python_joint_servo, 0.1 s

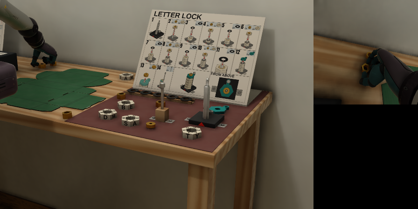R joints -40 79 -38 53 50 18 26, 762 307 6, 11 36 -93, 95 -31 0, 19, tips 16 23 106, 17 71 108, 6 44 74, -10 40 66, -22 39 60. Torso joints 746. Base. Camera -751 -866 465, 87 37 -32, 39 -92 1
arm.servo_j([-0.704, 1.375, -0.667, 0.919, 0.880, 0.319, 0.457])
arm.gripper.move(0.019)
arm.move_thumb(0.016, 0.023, 0.106)
arm.move_index(0.017, 0.071, 0.108)
arm.move_middle(0.006, 0.044, 0.074)
arm.move_ring(-0.010, 0.040, 0.066)
arm.move_little(-0.022, 0.039, 0.060)
torso.move(0.746)
base.move(0.000, 0.000, 0.000)

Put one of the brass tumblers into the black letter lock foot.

arm.gripper.move(0.013)
arm.move_thumb(0.017, 0.027, 0.106)
arm.move_index(0.018, 0.066, 0.108)
arm.move_little(-0.021, 0.039, 0.059)
